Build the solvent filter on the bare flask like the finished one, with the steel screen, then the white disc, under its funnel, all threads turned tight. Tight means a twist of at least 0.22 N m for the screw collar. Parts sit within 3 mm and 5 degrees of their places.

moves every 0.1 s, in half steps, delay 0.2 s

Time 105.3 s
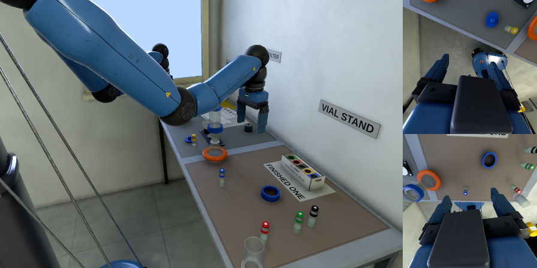C527 R539595442500600500550500413094e481555390 L451604535500600500550500413094e406569474

hold
B501501500
B505505499
L500500500 B511510498
B516515497
B521518497
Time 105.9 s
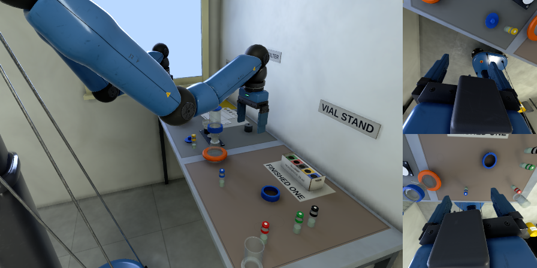C527 R539595442500600500550500413094e481555391 L452603536500600500550500413094e406569475

B524522496
B527525496
B529527495
R498498499 B531527495
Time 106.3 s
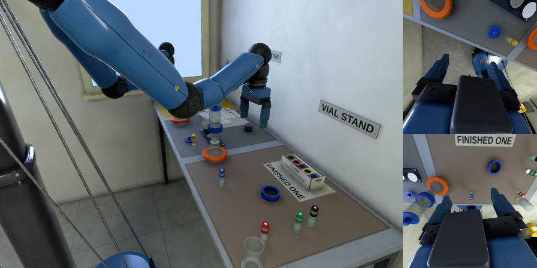C527 R544595454500600500549500413094e485555401 L458604548500600500549500413094e410569486

B531528494
B530527495
B529526495
B526524496
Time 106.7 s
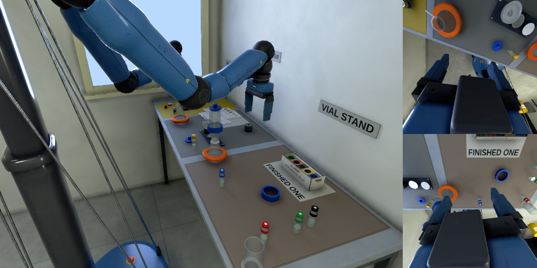C527 R550595469500600500547500412094e491555416 L466604565500600500548500412094e417569503

B523521496
B519517497
B515514497
B510509498
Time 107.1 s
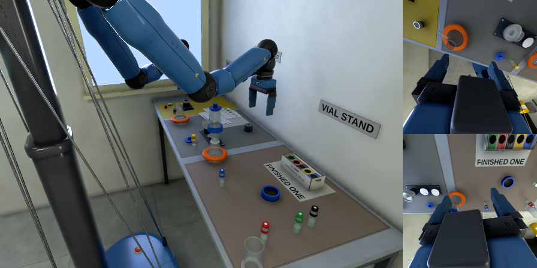C527 R556595481500600500546500411094e496555430 L473604579500600500546500411094e424569518

B505504499
hold
hold
hold
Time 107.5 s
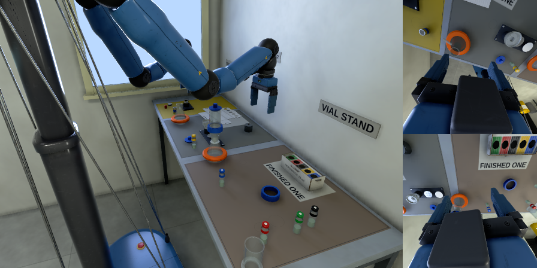C527 R558595485500600500546500411094e498555436 L475604583500600500546500411094e427569524

hold
hold
hold
hold
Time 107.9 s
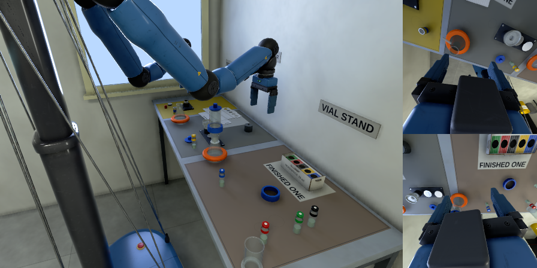C527 R558595484500600500546500411094e498555435 L475603582500600500546500411094e427569523

hold
hold
L515514481500500500490
L531532465
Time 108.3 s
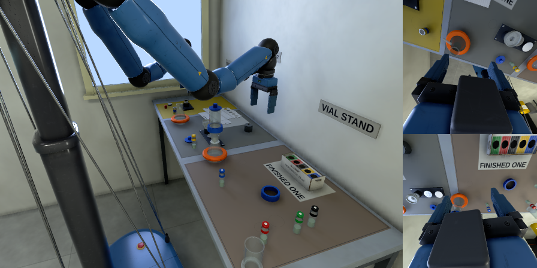C527 R558595485500600500546500411094e498555436 L475604583500600500546500411094e427569524

L544548449500502500500
L554558441
L558560436
L557560435
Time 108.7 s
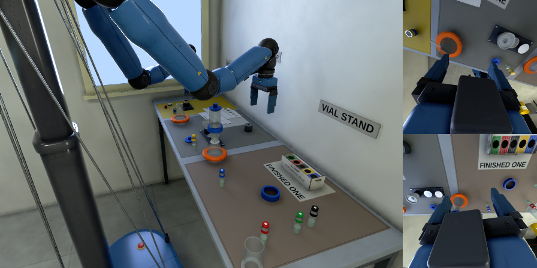C527 R558595485500600500546500411094e498555435 L483612574500600500545500411087e427570520

L557560435501502498500
L556558437
L549550445498502499500
L540540456
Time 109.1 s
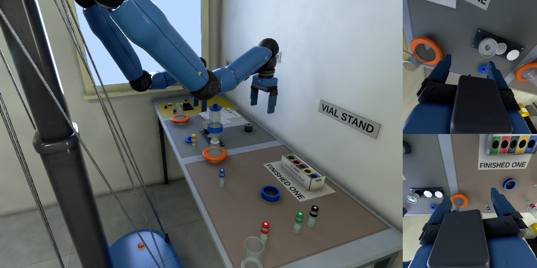C527 R558595485500600500546500411094e498555436 L495625560500600500545501410084e430571514

L526526473
L512512486
L505504496
L501500498
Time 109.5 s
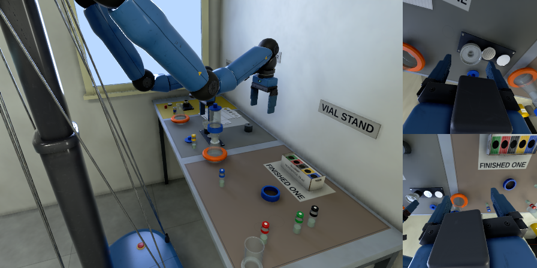C527 R558595485500600500546500411094e498555436 L503633552500600500544500410084e434570512

hold
hold
L500500500
hold
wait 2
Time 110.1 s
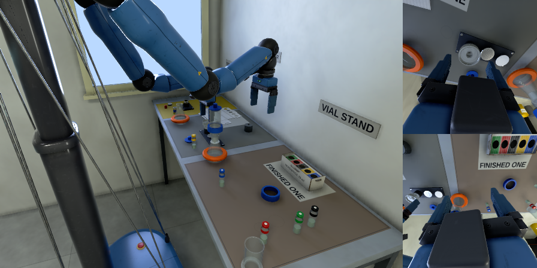C527 R558595485500600500546500411094e498555435 L503633551500600500544500410084e434570512

L503516504
L506534506
L504540505
L501538503
L498528499
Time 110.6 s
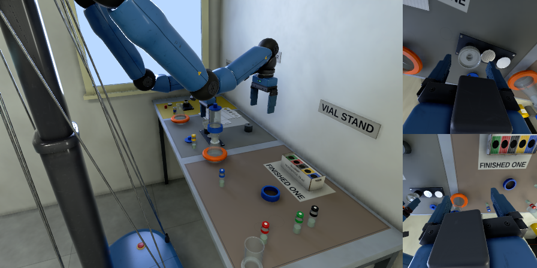C527 R558595485500600500546500411094e498555435 L504637552500600500544500410084e435569512

L498516499
L500508500
hold
hold
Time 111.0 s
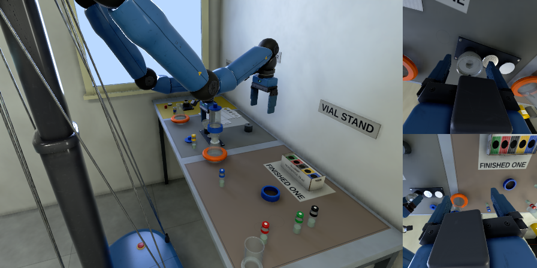C527 R558595485500600500546500411094e498555436 L504644552500600500544500410084e436569513

L500498500500500500466
hold
hold
hold
hold
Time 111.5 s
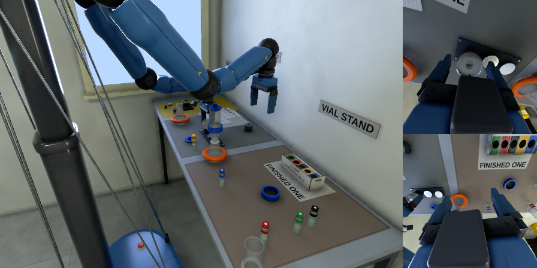C527 R558595485500600500546500411094e498555435 L504644552500600500544500410077e437569513

hold
hold
L500500500501500498493
L500500500501500498504
hold
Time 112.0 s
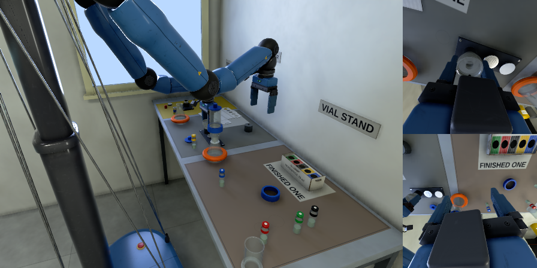C527 R558595485500600500546500411094e498555436 L504644552500600499544500410056e437569513

hold
hold
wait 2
L500478500
L497456501
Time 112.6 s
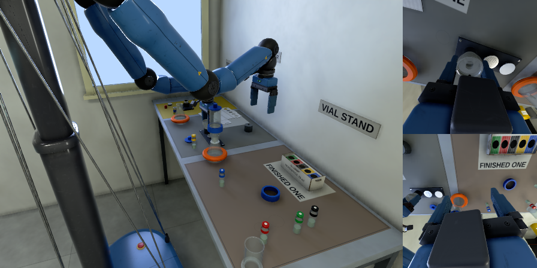C527 R558595485500600500546500411094e498555435 L504644552500600500544500410056e436569513

L489440508
L475432520
L457430540501498503500
L442438555501496503500
